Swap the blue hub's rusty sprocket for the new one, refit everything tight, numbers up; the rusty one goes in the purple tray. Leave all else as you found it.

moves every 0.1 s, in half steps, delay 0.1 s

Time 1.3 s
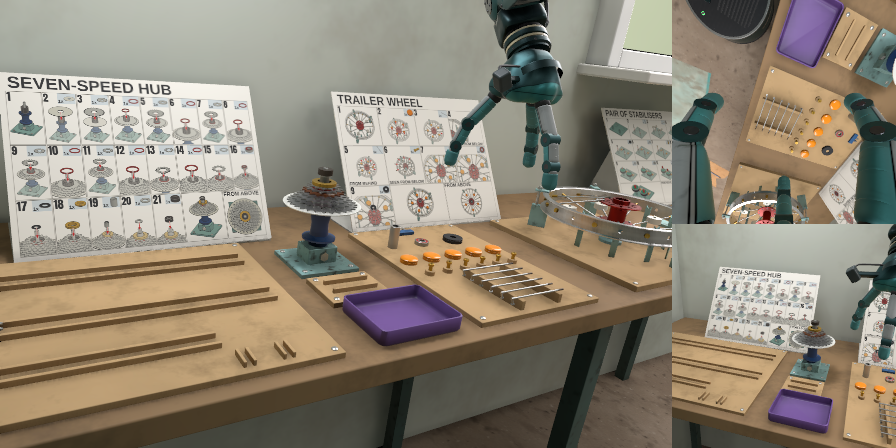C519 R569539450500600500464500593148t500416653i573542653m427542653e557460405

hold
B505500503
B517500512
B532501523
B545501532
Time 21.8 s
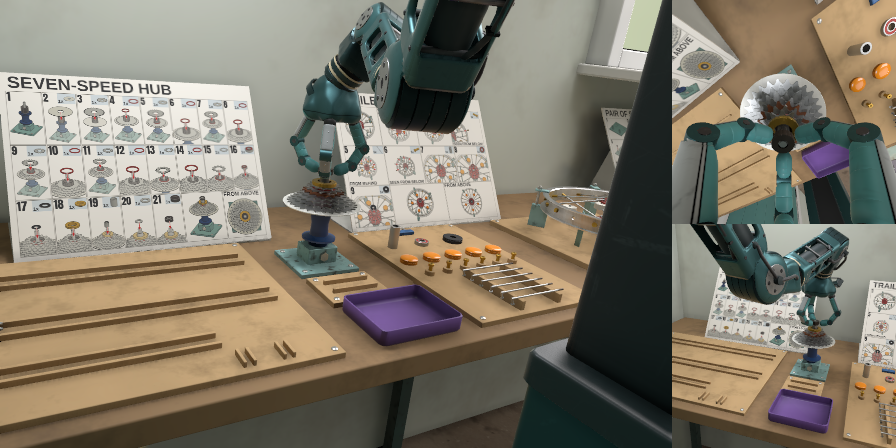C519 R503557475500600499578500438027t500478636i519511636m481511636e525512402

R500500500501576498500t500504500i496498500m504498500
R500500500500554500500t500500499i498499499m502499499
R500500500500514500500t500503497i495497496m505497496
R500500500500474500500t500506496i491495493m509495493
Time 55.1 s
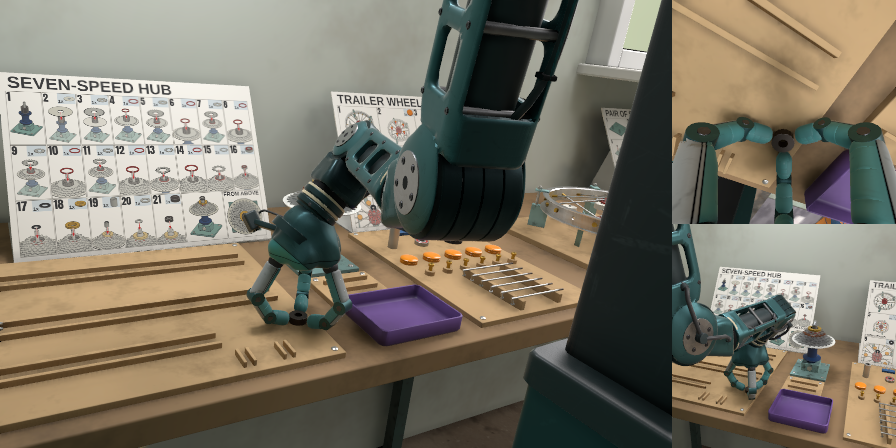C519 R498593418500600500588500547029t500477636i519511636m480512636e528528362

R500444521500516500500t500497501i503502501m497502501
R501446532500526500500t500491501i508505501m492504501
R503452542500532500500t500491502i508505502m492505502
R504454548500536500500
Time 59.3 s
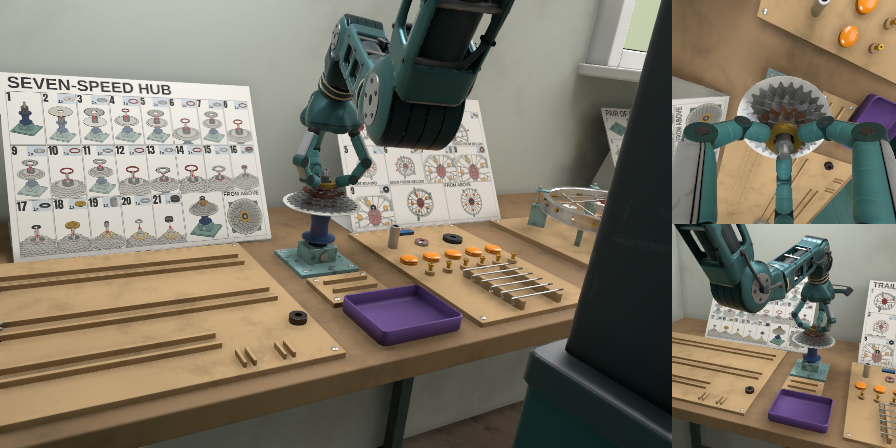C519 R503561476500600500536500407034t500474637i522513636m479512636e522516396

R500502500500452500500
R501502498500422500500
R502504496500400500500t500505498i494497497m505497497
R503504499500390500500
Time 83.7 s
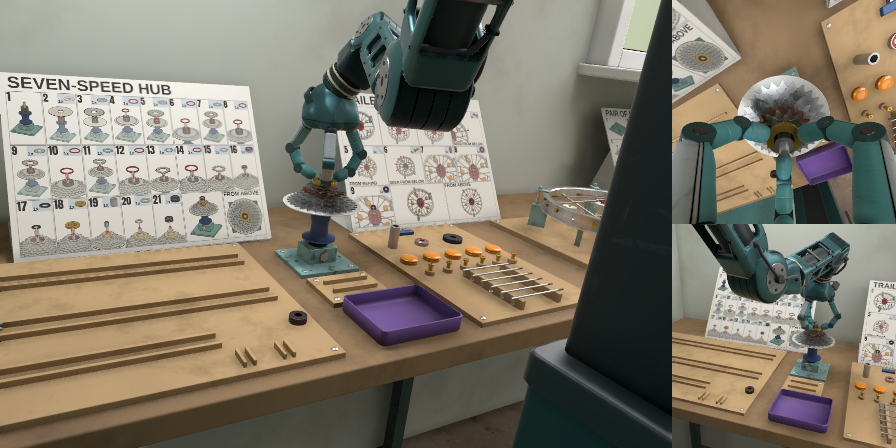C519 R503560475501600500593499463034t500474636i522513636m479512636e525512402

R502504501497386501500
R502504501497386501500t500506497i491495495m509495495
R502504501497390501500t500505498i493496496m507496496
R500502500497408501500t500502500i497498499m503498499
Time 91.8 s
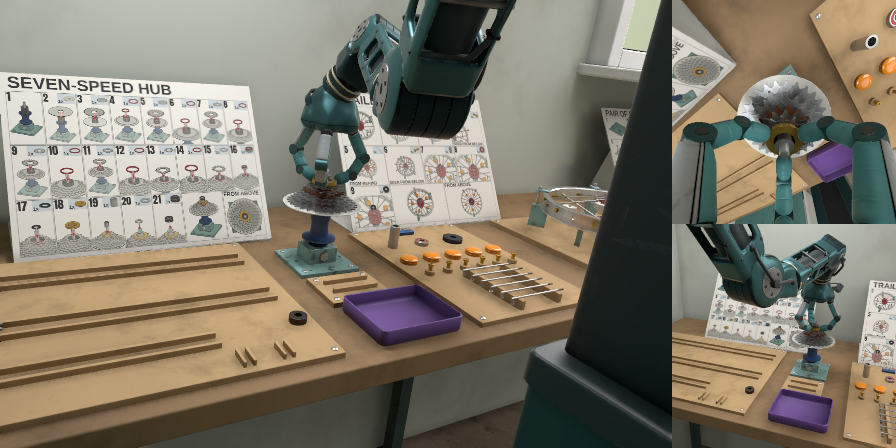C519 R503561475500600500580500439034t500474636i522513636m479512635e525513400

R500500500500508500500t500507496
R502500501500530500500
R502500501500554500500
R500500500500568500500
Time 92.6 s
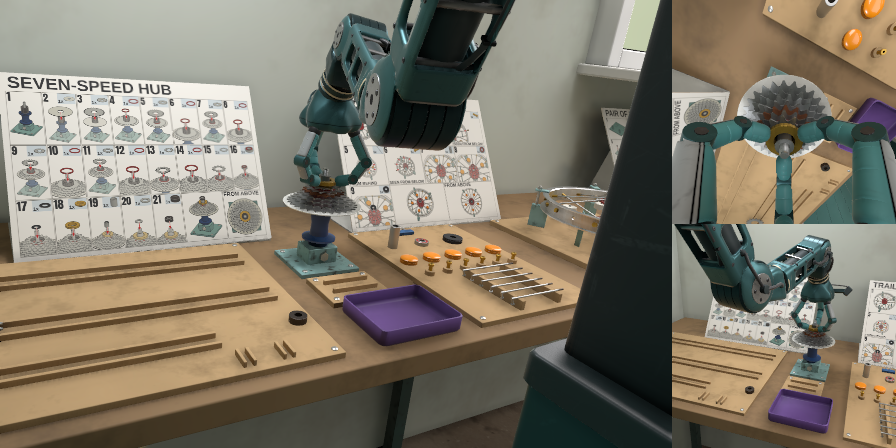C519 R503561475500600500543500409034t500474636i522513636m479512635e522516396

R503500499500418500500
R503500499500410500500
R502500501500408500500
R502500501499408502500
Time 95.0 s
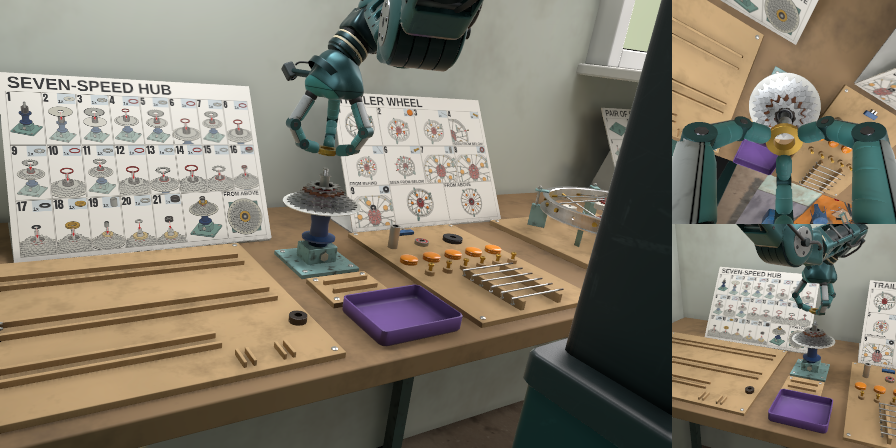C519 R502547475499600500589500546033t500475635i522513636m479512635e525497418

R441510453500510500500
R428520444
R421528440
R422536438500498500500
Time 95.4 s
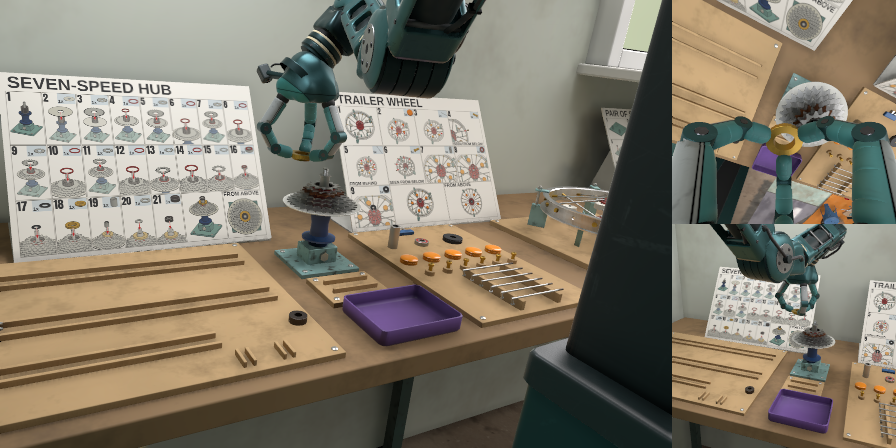C519 R491550466500600500591500541033t500475635i522513636m479512635e519505409

R424542439500494500500
R426548443500490500500
R429552446500486500500
R430556445499482502500
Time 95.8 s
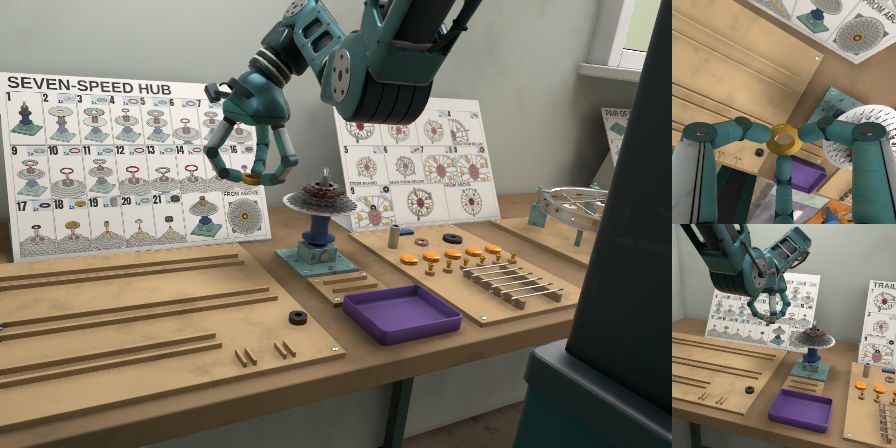C519 R474559453500600500590500545033t500475635i522513636m479512635e513512399

R432560446499480502500
R432560448500480500500
R434562449500478500500
R434562449501478503500
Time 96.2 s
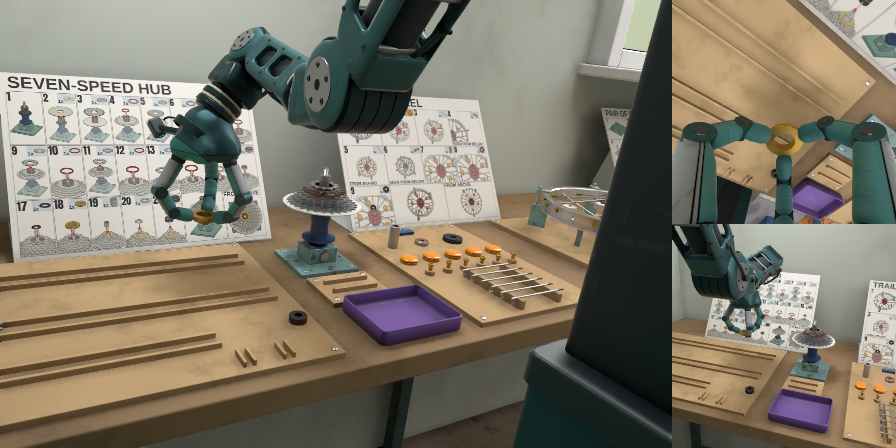C519 R459571441501600500582500557033t500475635i522513636m479512635e506513394

R436558450501480503500
R446552458500482500500
R459546467500486500500
R473538479499490502500
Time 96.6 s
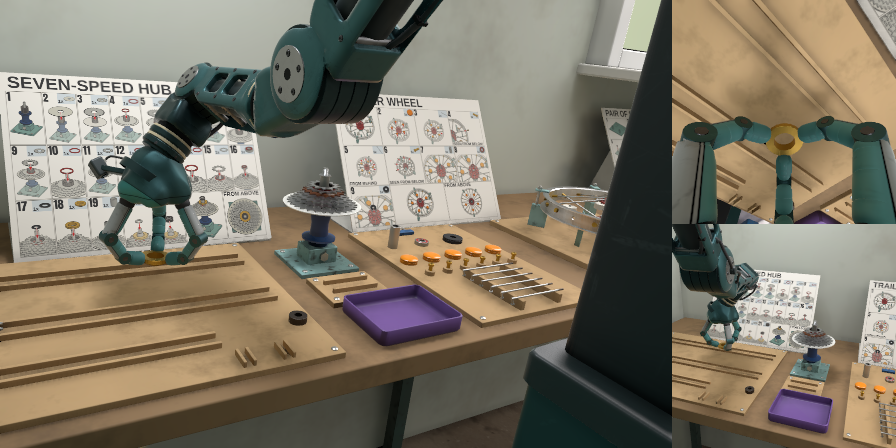C519 R447583431501600500574500568033t500475635i522513636m479512635e498511392

R485530490i490494493m508496496
R493526496
R498522499t500504498i492495495m506497497
R501512498502498501500t500501499i497498498m502499499
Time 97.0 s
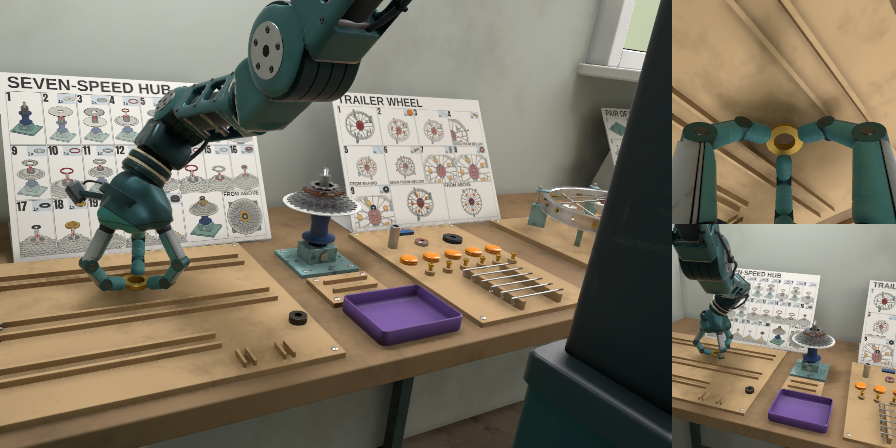C519 R442592427500600500570500572033t500475635i522513636m479512635e493506395

Rt500499500i501500500m499500500
R501502498500500500500t500499500i501501500m499501500
Rt500498500i502501500m498501500
Rt500497500i502501500m497501500
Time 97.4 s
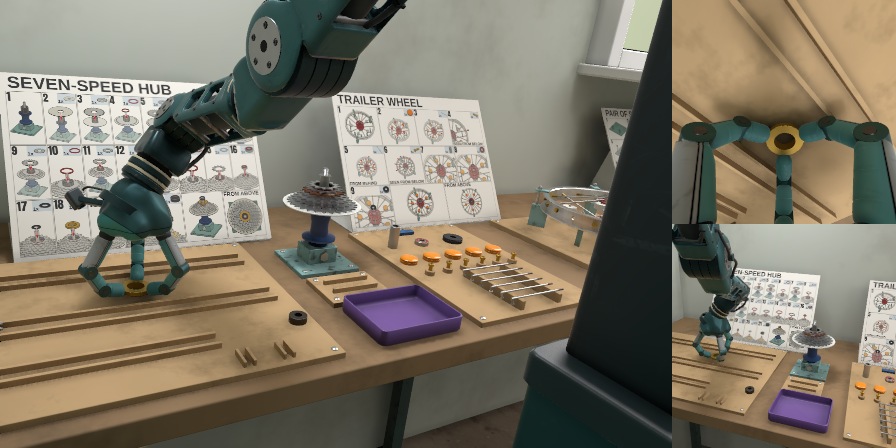C519 R442593427500600500569500572036t500474635i524514636m478513635e492506395

Rt500497500i503502500m497502500
Ri502501500
Rt500498501m498501501
hold
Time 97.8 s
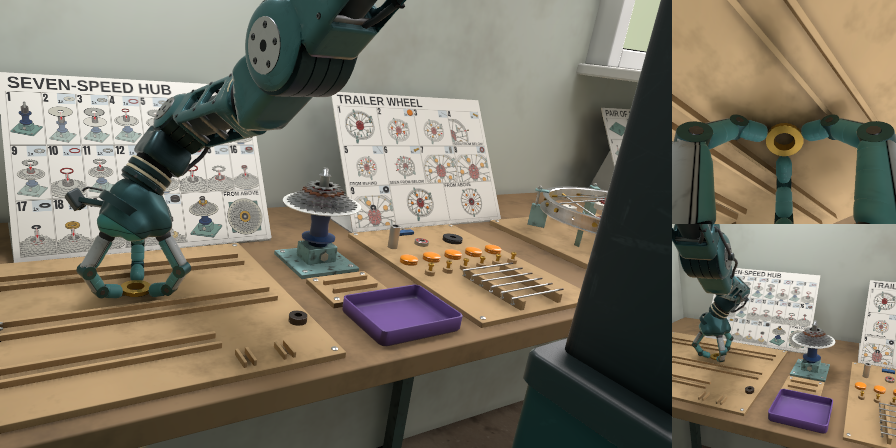C519 R442593427500600500569500572043t500471635i526515636m475515635e492506395

Rm499501501
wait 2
R500486500
R503468504t500498501i502501501m498501501
R516450513500506500500
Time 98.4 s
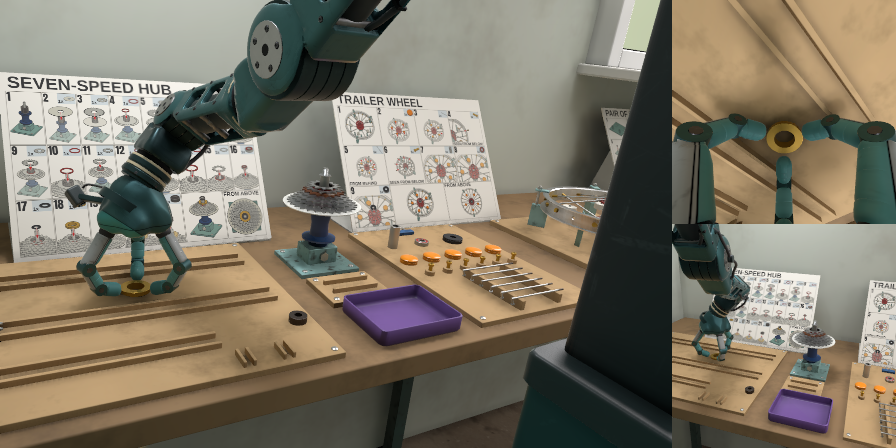C519 R442591427500600500569500572045t500469636i527515636m474515636e493507395

R533440524500512500500i502501501m498501501
R550436538500516500500
R564436550500522500500
R570436555498524499500
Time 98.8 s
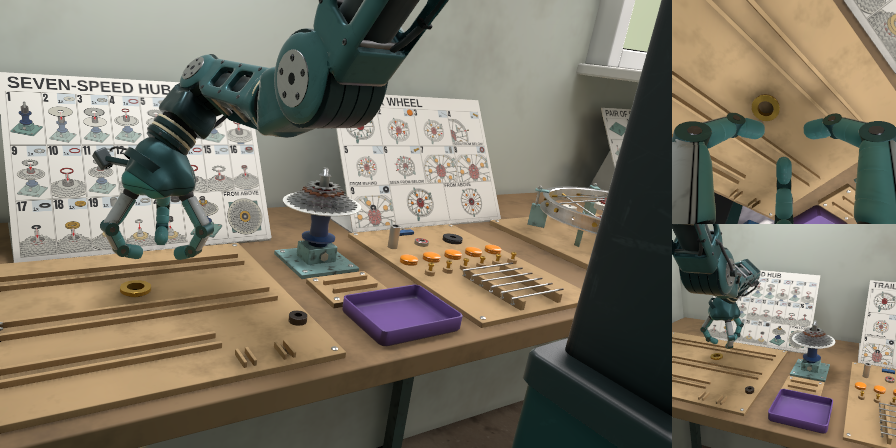C519 R450578434500600501576500565049t500468637i528516637m472516637e500512392

R572436556498524499500
R570436555500524500500
R570438555501524498500
R572438556499524497500
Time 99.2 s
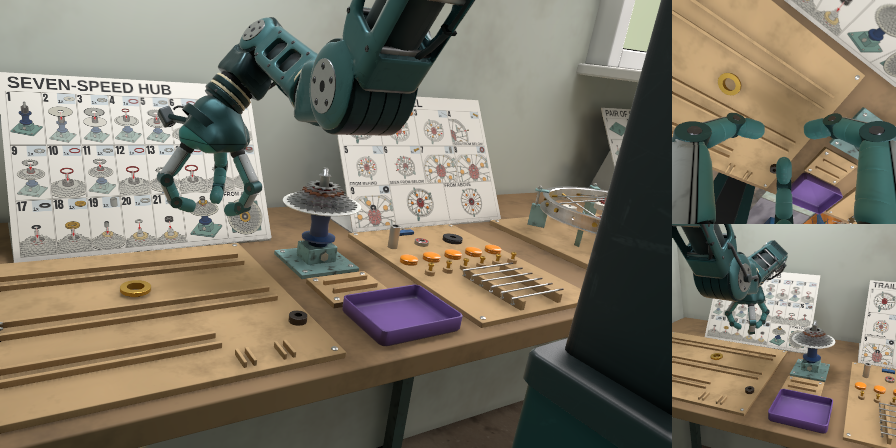C519 R465564446499600500586501551049t500468637i528516637m472516637e509514395

R572440556498522499500
R574446557500522500500
R576450561501520498500
R578458562501518498500
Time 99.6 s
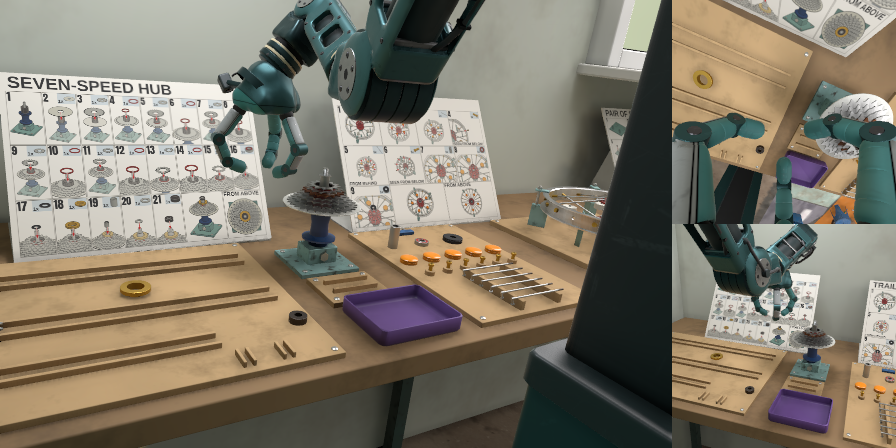C519 R481552458499600500594500535049t500468637i528516637m472516637e515511402

R580470563500516500500
R576486561500510500500
R570502555501506498500
R549526540501504498500
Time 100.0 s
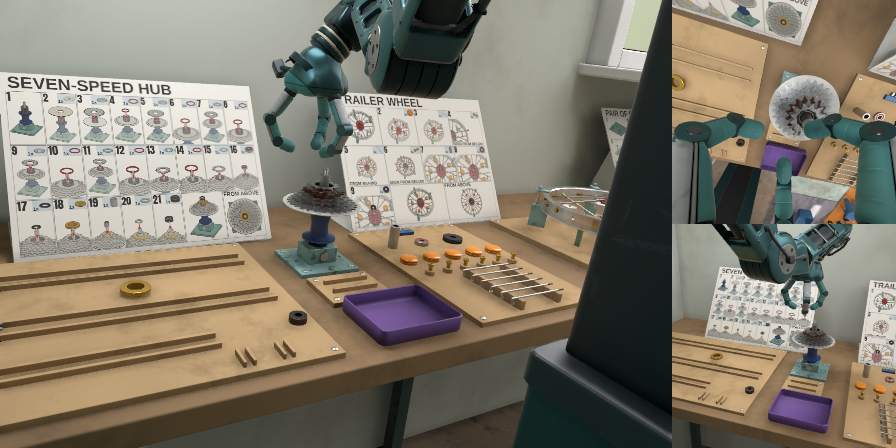C519 R498547471500600500597501526049t500468637i528516637m472516637e522504411

R525546520
R510556507
R502554501
R500542500
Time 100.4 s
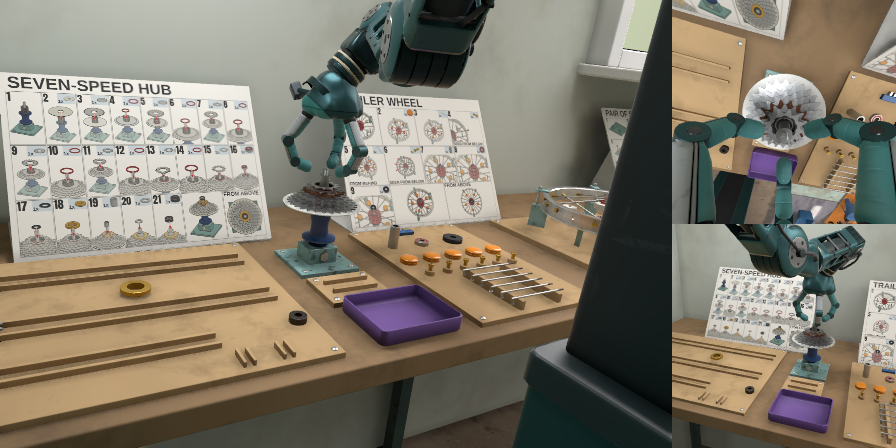C519 R503557475500600500597500525049t500468637i529516637m472516637e526501414

R500528500
R500514500
hold
hold
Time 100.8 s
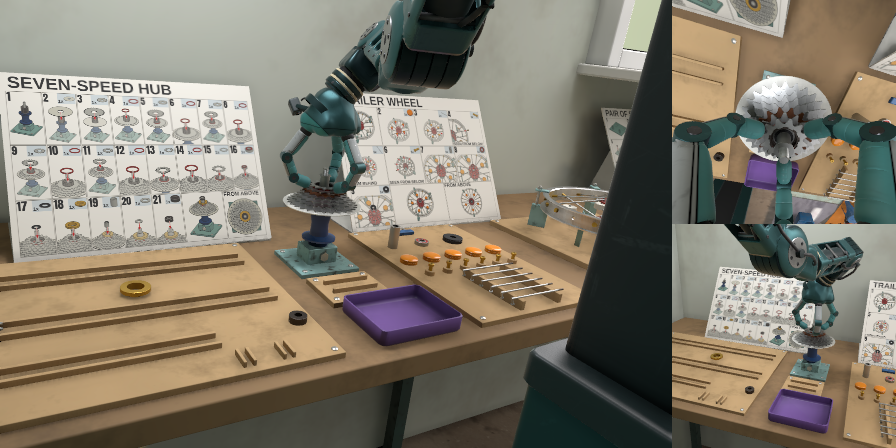C519 R503562475500600500597500525049t500467637i529516637m472516637e526501414

Rt500503499i497498499m502499499
Rt500505499i495497499m504498499
Ri498499499
Rt500499500m501499499
Rt500500499i496498498m504498498
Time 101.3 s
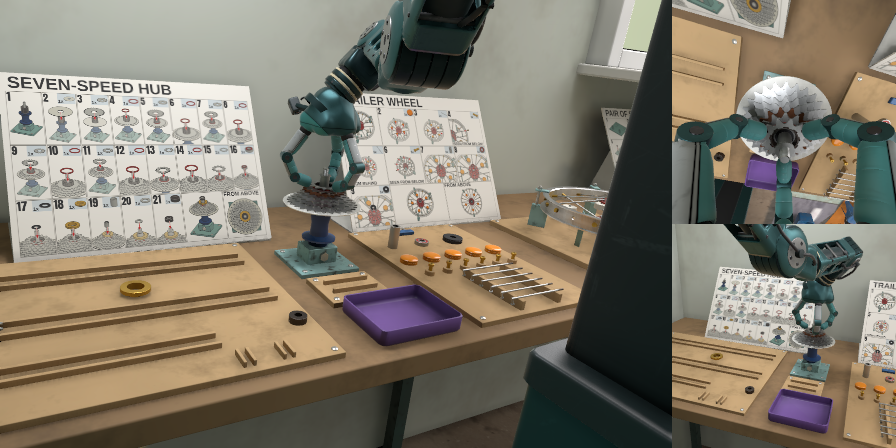C519 R503562475500600500597500525044t500470637i527516637m474515637e526501414

Rt500501499i495497498
hold
R500498500
R500494500
R500488500
R500480500i496498498
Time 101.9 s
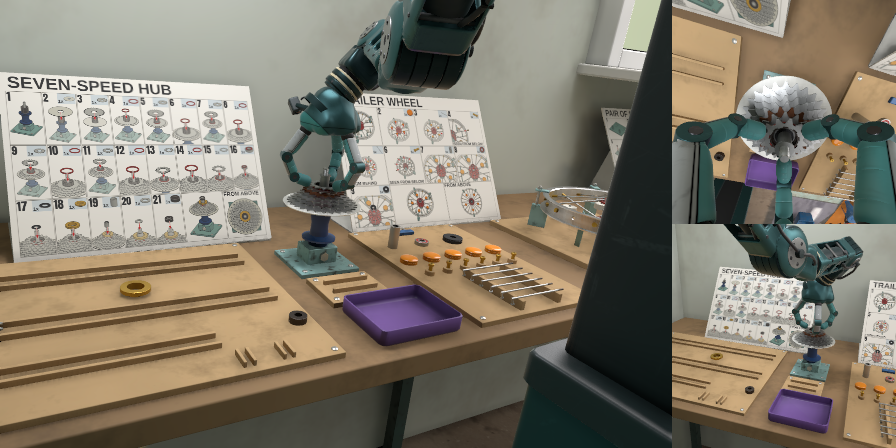C519 R503561475500600500597500525044t500469637i526515636m474515636e526501414

R500470500
R500460500
R500456500
R500458500
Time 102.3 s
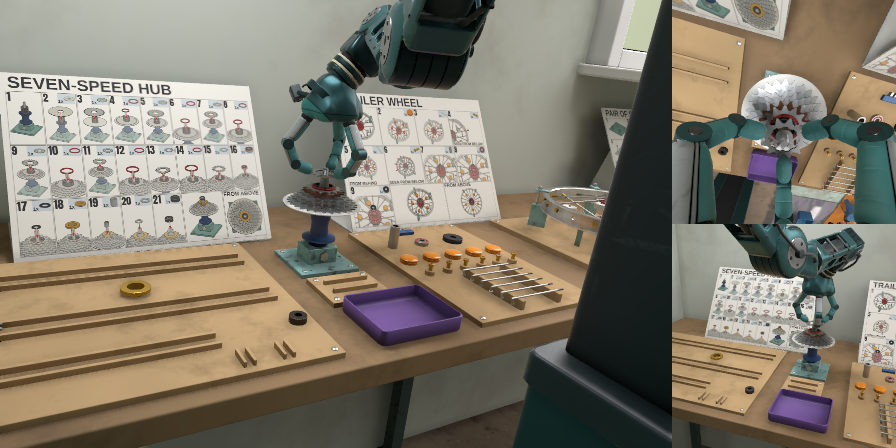C519 R503555475500600500597500525044t500469637i526515636m474515636e526501414

R500466500
R500476500
R500488500
hold
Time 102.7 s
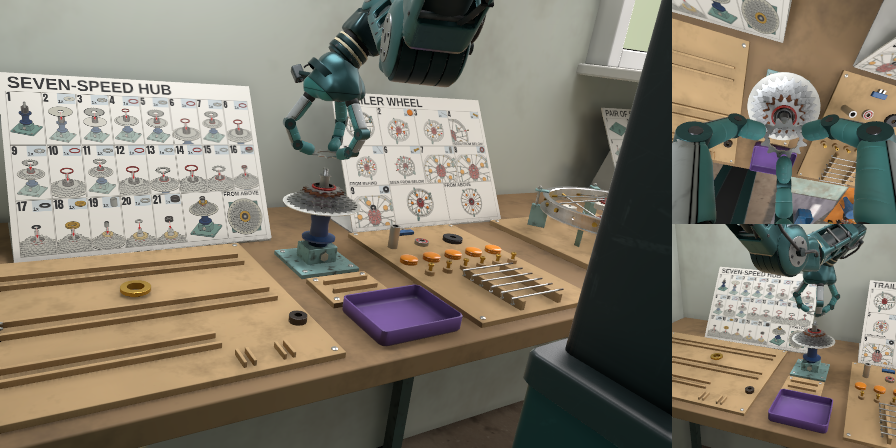C519 R503548475500600500597500525044t500469637i526515636m474515636e526501415

Rt500503499i496497498m504497498
Ri496497498m505496498
R498498499t500504498i495496497m505496497
R494498490500504500500i495496497m506496497
R488500476500506500500t500505498i494495497m506495497
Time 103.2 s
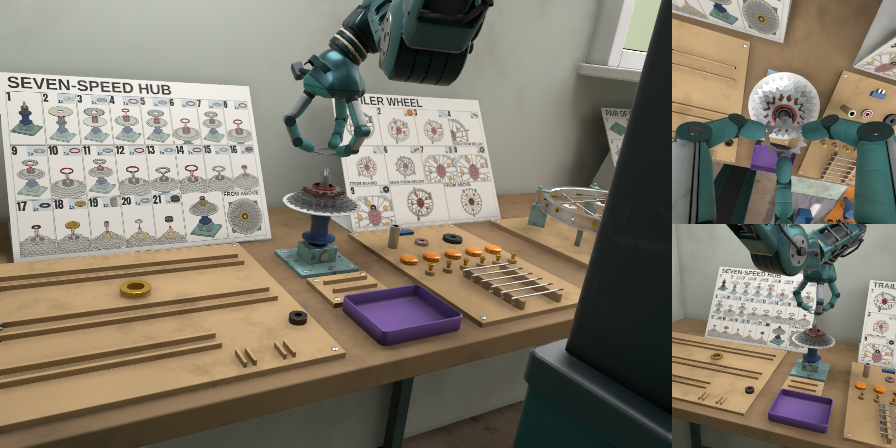C519 R503547475500600500597500524044t500469637i526515636m474515636e526501415

R478504452500508500500i493495497m507495497
R467510430500508500500t500506497i493495496m508494496
R460528418500506500500
R460544418i493494496m508494495
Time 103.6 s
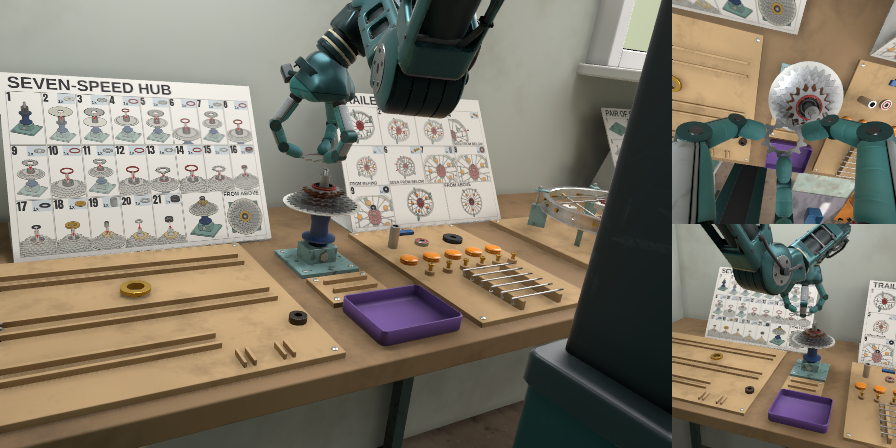C519 R497549464500600501598500519044t500469637i526515636m474515637e524509406

R463558424497494501500i493494496m508494495
R467570430497488501500i493494496m508494495
R469580438500484500500i493494496m508494495
R472584442500480500500i493494496m508494495
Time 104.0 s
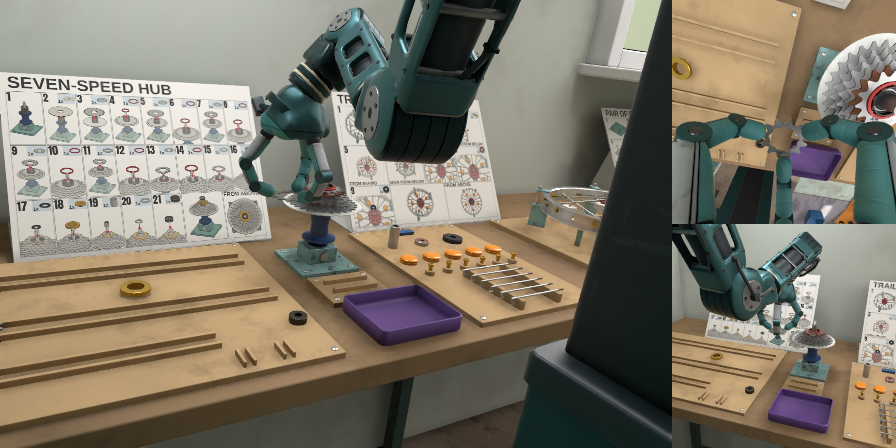C519 R490562447500600500597500524044t500469637i526515636m474515636e522519391

R473584445499480502500i493494496m508494495
R474584446499480502500i493494496m508494495
R479574455500484500500i493494496m508494495
R486560467500488500500i493494496m508494495
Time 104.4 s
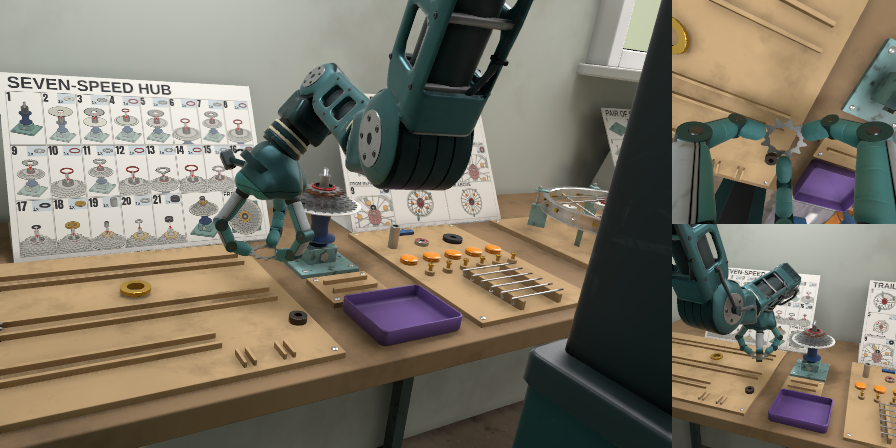C519 R484578437500600500593500536044t500469637i526515636m474515636e521523381

R490544481500492500500i493494496m508494495
R495534488i493494496m508493495
R498528495502498501500i493494496m508493495
R499522497t500505498i495495497m506495497
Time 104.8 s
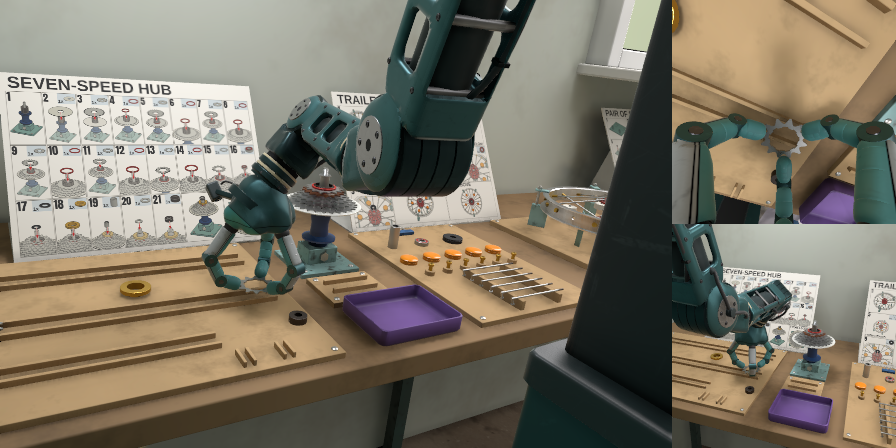C519 R482590432500600500591500542044t500469637i526515636m474515636e521524378

R500512500t500502499i498498499m502498499
Rt500499500i501500500m499500500
Rt500498500i501501500m499501500
Rt500497500i502501501m498501501
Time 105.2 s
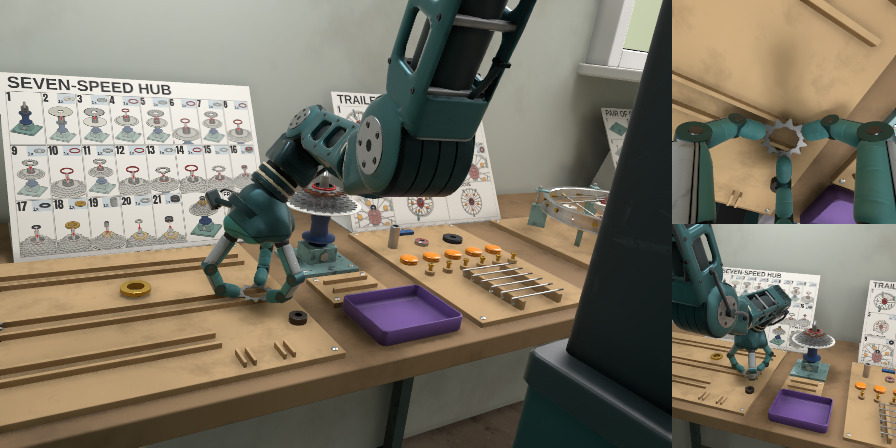C519 R482592432500600500590500543045t500469637i526515636m474515636e521524378

Rt500496503i503502503m497502503
hold
Rt500499501
Rt500501500
hold
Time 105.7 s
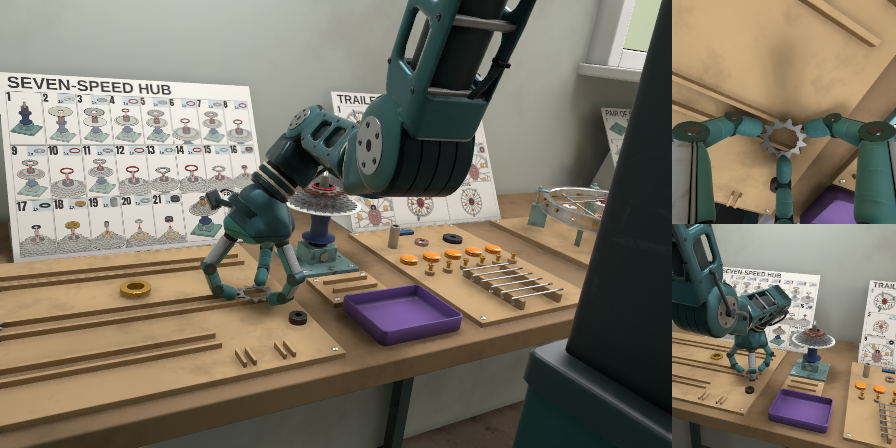C519 R482592432500600500590500543052t500464639i529517639m471517639e521524378

hold
hold
R500486500
R501468503t500503497i498499497m502499497
R506444514500504500500t500502499i498499499m502499499
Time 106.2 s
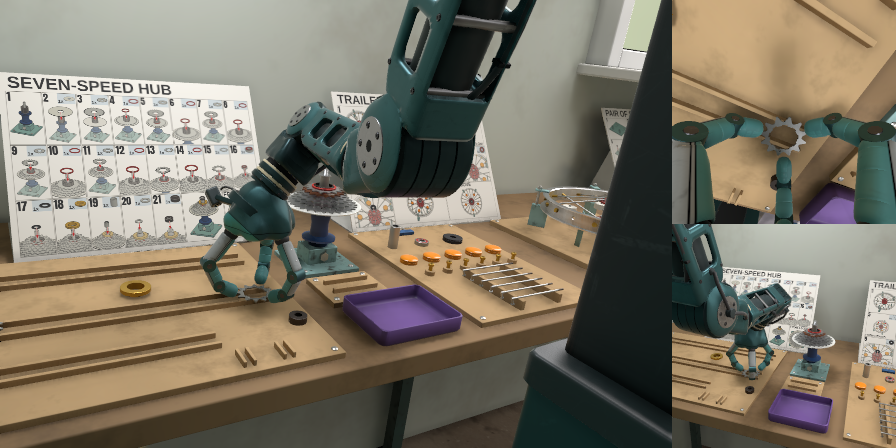C519 R482591432500600500590500543052t500466639i529517639m471517639e521524378

R514426530500510500500t500504498i495497498m505497498
R522416548500516500500t500501500i500500499m500500499
R530414559498520499500t500501500i497498497m503498497
R530414563498522499500i501500500m499500500
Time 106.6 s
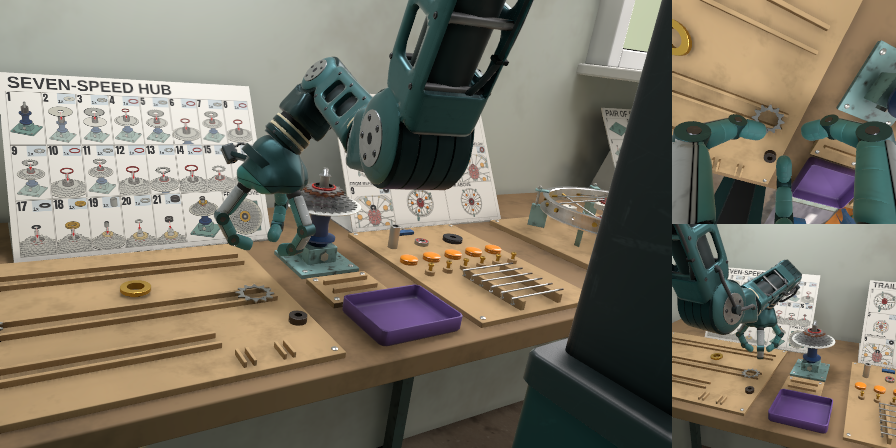C519 R486574439500600501594500535044t500469637i526515637m474515637e521523381

R530414563500522500500t500500499
R532418564500520500500m499501501
R534422568500518500500
R537432576498516499500
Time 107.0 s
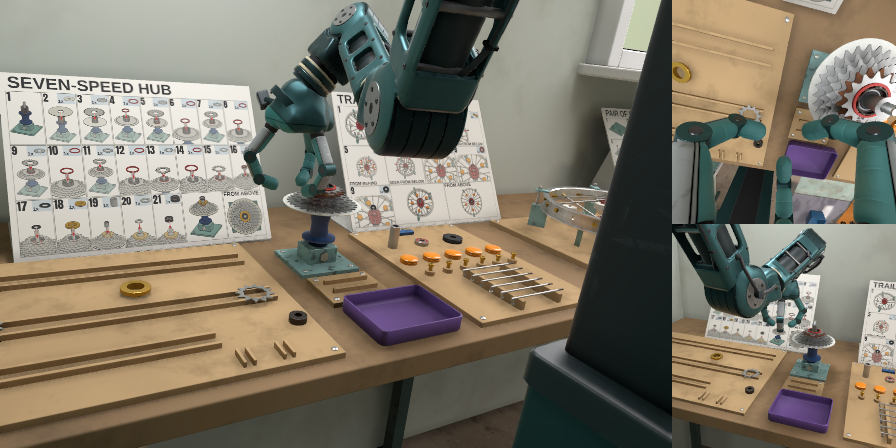C519 R492556453500600500598500519045t500469636i526515637m474515637e522518393

R538444581500512500500
R537472579
R535500571
R524530549501498498500
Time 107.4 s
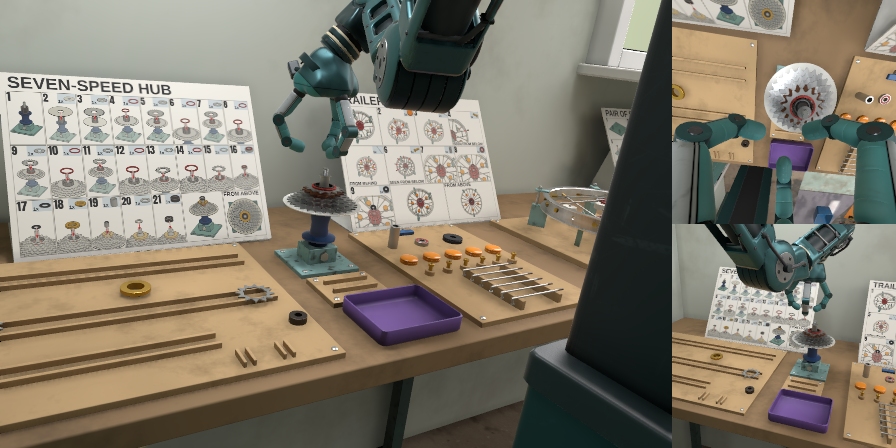C519 R500547470499600500599501513045t500469636i526515637m473515637e524507408

R511550526
R504558509
R502556501
R500544500
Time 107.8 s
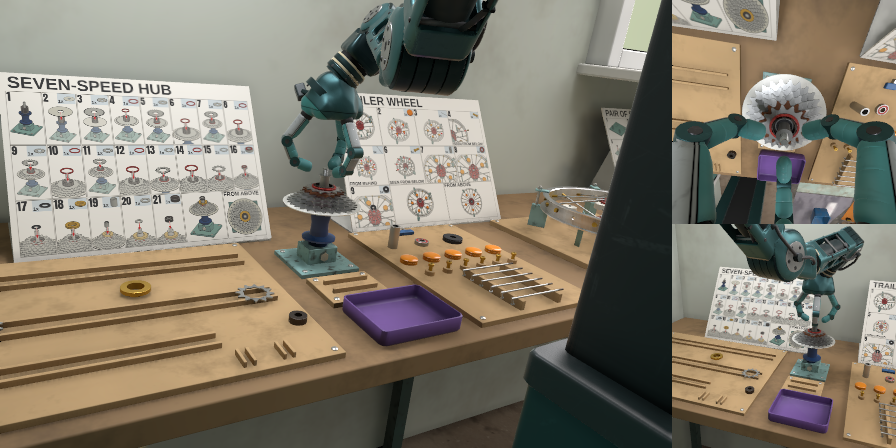C519 R503557475500600499599500513045t500469636i526515637m473515637e526503413

R500528500
R500514500
hold
hold
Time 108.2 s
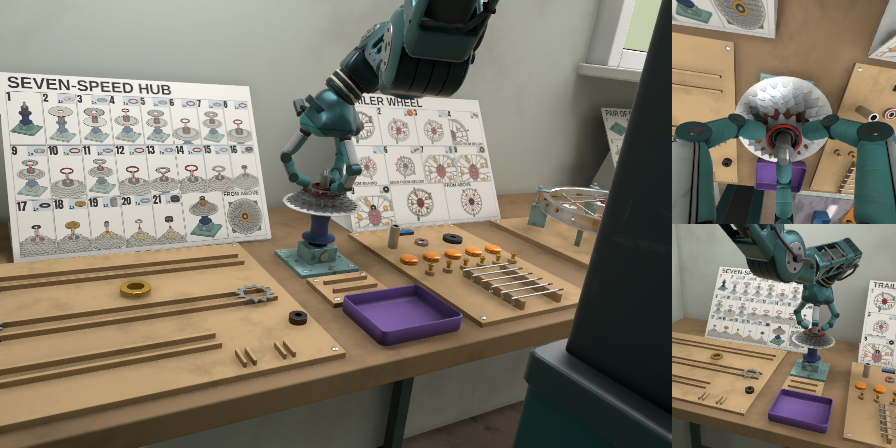C519 R503562476500600500599500513045t500469636i526515636m474515636e526503412

Rt500501500i498499500m502499500
Rt500503500i496497500m504498500
Rt500505500m504498500
Rt500505500i496498500m504498500
Rt500504500m503498500
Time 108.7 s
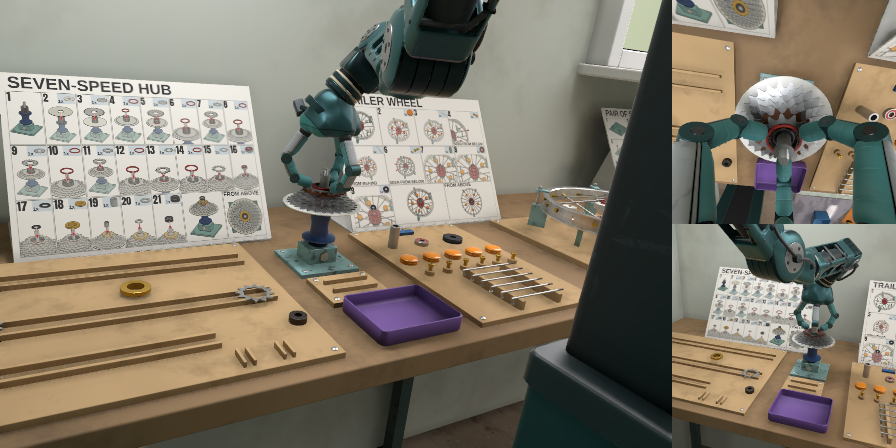C519 R503562475500600500599500513038t500472636i523513636m477514636e526503412

Rt500499500m501499500
Rt500501498i495497497m504498497
hold
Rt500502499m503498498
R498498499
R498494499t500503499m504498498
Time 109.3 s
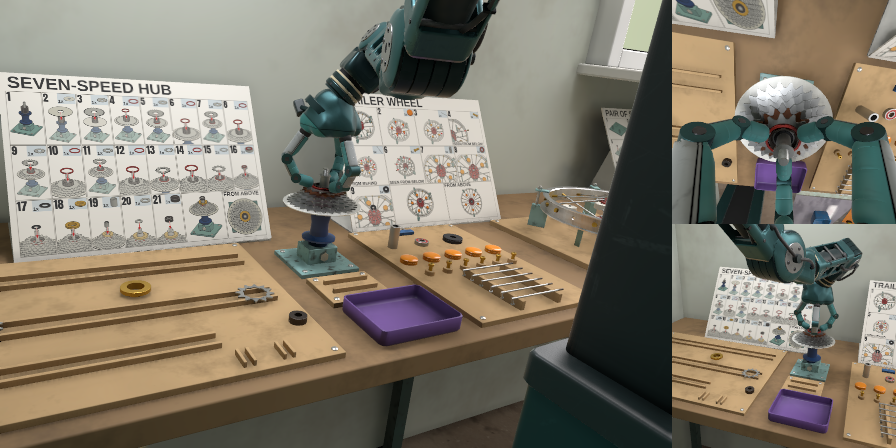C519 R503562476500600500599500513035t500473635i522513636m478513635e526503412

R498486499i494497497m505497498
R498478499t500504498i493496496m506497497
R498466499m506496497
R500458500t500505497i492495495m507496496
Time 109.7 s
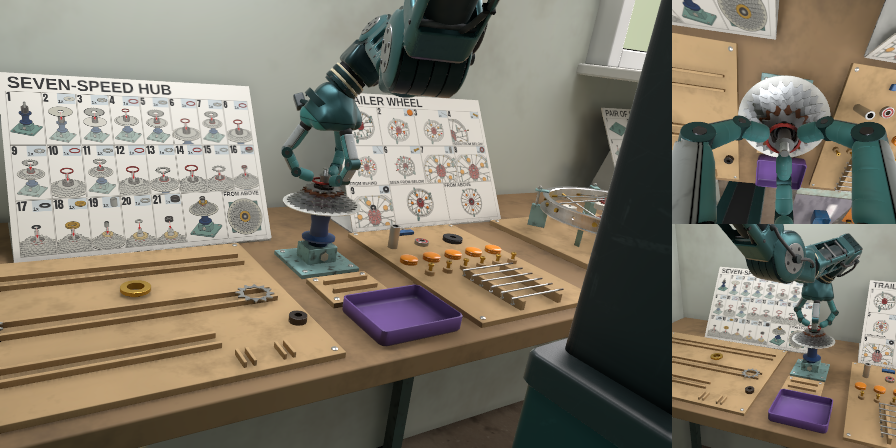C519 R503559475500600500599500513035t500473636i522513636m478513636e526503412

R502456501
R502458501i492495495
R500464500t500505498i492495495
R500474500
